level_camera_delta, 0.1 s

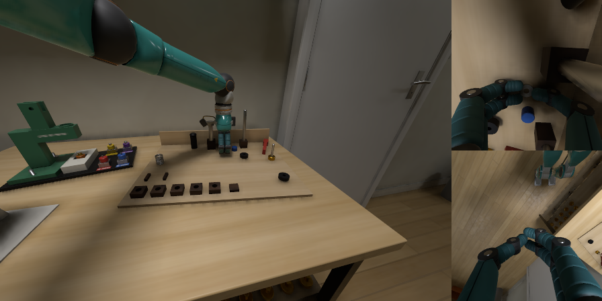R 353 -69 -76, 0 100 0, -80 -1 60, 0, tips 0 -7 145, 12 3 146, -12 3 146. L -8 258 524, 0 100 1, -8 -1 100, 12, tips 0 16 130, 12 -13 132, -12 -13 132. Base. Head 37 26. Camera 267, 0 44 90, 100 0 0

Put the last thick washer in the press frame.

R500500501t500501500i500499499m500499499 L500501500500500500488t500494495i500505496m500505496 B500500500
